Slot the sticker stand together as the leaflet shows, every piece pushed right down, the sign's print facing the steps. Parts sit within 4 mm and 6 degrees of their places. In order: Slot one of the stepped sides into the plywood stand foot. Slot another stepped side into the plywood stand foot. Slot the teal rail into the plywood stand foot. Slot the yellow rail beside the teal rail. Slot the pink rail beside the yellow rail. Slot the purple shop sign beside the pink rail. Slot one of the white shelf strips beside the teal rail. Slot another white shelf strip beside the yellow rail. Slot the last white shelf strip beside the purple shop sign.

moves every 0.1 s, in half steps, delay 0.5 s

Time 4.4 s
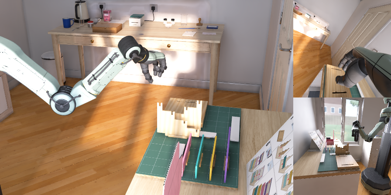C525 R508641612517595525557470576027t520531649i531578650m508578650r487548580e418649572

Rt500501500i500501500m501500500r500500501
R500500500i500501500m500501500
hold
Rt500499500
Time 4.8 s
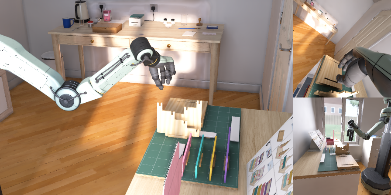C525 R517643598520597515545477586023t520534648i531576650m508576650r487548579e424641566

hold
hold
hold
hold
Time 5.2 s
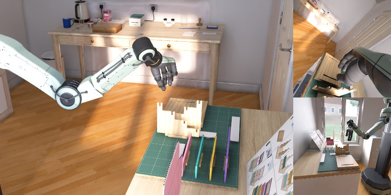C525 R518644596521597513544479587020t520536648i531576650m508576650r487548580e425640565

Re497496501
Re496492500
R500502500e493490501
Re493488501
Re491486500
Re490484502
Re488480501
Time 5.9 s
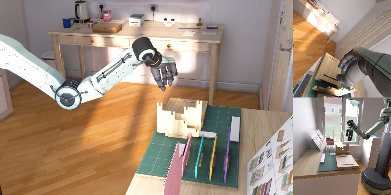C525 R518644596521597513544479587022t520536649i531577650m508577650r487548580e425640566

Re488478501
Re488476501
Re487474502
Re486472501
